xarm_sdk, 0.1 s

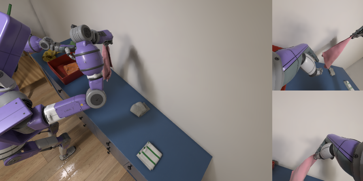R 600 -112 462, 32 13 -94, 95 -11 31, 0, tips 14 41 126, 16 55 126, 7 45 63, -10 43 56. L 499 79 266, -3 -95 -31, -100 3 0, 14, tips 15 -26 123, 16 -67 124, 6 -44 73, -10 -40 65. Base. Camera 180 -614 1000, 49 26 -83, 67 -73 16
right.set_servo_cartesian([600.3, -111.6, 462.2, 161.9, -9.3, 86.6])
right.set_gripper_position(0)
right.move_thumb(14.3, 41.3, 125.9)
right.move_index(16.2, 54.6, 126.5)
right.move_middle(6.5, 44.9, 62.7)
right.move_ring(-10.0, 42.9, 55.6)
left.set_servo_cartesian([499.2, 78.8, 265.5, 180.0, -72.0, -91.6])
left.set_gripper_position(123)
left.move_thumb(15.4, -26.4, 123.2)
left.move_index(15.7, -66.9, 124.3)
left.move_middle(6.4, -43.7, 72.9)
left.move_ring(-10.1, -40.1, 64.8)
base.move(0.0, 0.0, 0.0)

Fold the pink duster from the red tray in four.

right.set_servo_cartesian([598.9, -112.9, 462.2, 161.8, -9.8, 91.6])
right.set_gripper_position(2)
right.move_thumb(17.8, 68.3, 115.1)
right.move_index(21.2, 27.6, 114.5)
right.move_middle(6.5, 44.7, 62.8)
right.move_ring(-10.0, 42.0, 56.2)
left.set_servo_cartesian([501.8, 73.5, 264.5, 180.0, -72.0, -91.1])
left.set_gripper_position(133)
left.move_thumb(14.4, -22.4, 124.2)
left.move_index(14.7, -70.9, 125.3)
left.move_middle(6.4, -43.7, 73.9)
left.move_ring(-10.1, -40.1, 65.8)
base.move(-0.1, 0.0, 0.0)
